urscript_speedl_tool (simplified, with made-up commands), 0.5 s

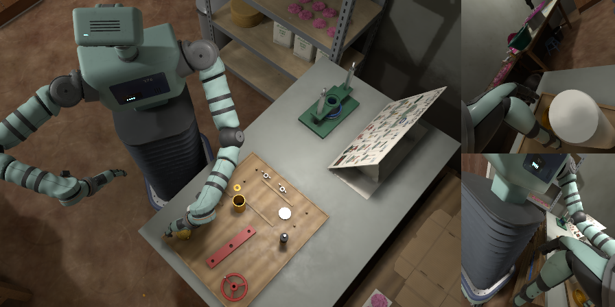R -504 1270 545, -7 96 26, 86 -7 51, 81, tips 13 -10 103, 18 89 104, 3 90 105. L -258 1386 390, 0 100 0, 97 0 25, 76, tips 13 5 105, 18 -84 106, 4 -83 105. Base. Camera 1447, -5 89 45, 100 6 0

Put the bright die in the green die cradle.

right: speedl(in_tool([0.000, 0.000, 0.000, 0.00, 0.00, 0.00]), a=5)
right: rq_move(0)
right: set_thumb([0.000, 0.000, 0.000])
right: set_index([0.000, 0.000, 0.000])
right: set_middle([0.000, 0.000, 0.000])
left: speedl(in_tool([-0.001, 0.004, 0.000, 0.00, 0.00, 0.00]), a=5)
left: rq_move(13)
left: set_thumb([0.000, 0.000, 0.000])
left: set_index([0.000, 0.000, 0.000])
left: set_middle([0.000, 0.000, 0.000])
set_base([0.000, 0.000, 0.000])
